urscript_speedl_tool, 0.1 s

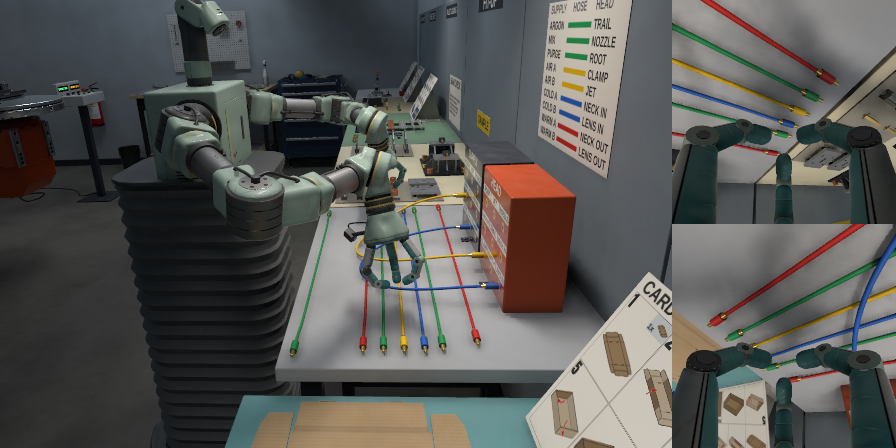R 100 477 913, 17 94 -30, 91 -3 42, 30, tips 0 -23 133, 20 12 133, -20 12 133. L 144 461 1512, 22 94 27, -82 3 56, 31, tips 0 23 133, 20 -12 132, -20 -12 133. Camera 553, -2 35 94, 100 5 0

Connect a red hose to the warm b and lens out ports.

speedl(in_tool([-0.103, -0.140, 0.046, 0.27, 0.04, 0.60]), a=5) # right
rq_move(200) # right
set_thumb([0.000, 0.000, 0.000]) # right
set_index([0.000, 0.000, 0.000]) # right
set_middle([0.000, 0.000, 0.000]) # right
speedl(in_tool([-0.017, 0.121, 0.043, -0.27, 0.13, -0.60]), a=5) # left
rq_move(200) # left
set_thumb([0.000, 0.000, 0.000]) # left
set_index([0.000, 0.000, 0.000]) # left
set_middle([0.000, 0.000, 0.000]) # left
